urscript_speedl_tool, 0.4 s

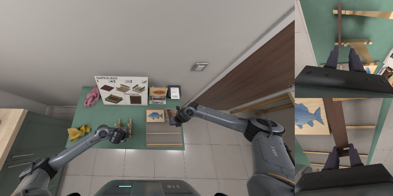R 207 866 111, -15 98 -11, 98 17 14, 29. L -161 845 32, 10 99 11, 13 -12 98, 30. Base. Head 0 69. Camera 1801, 0 93 36, 100 0 0

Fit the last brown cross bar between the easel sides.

speedl(in_tool([-0.046, -0.173, -0.060, 0.48, -0.31, -0.40]), a=5) # right
rq_move(255) # right
speedl(in_tool([-0.128, 0.059, -0.094, -0.40, -0.31, 0.48]), a=5) # left
rq_move(173) # left
set_base([0.000, 0.000, 0.000])
set_head([0.00, 0.00])
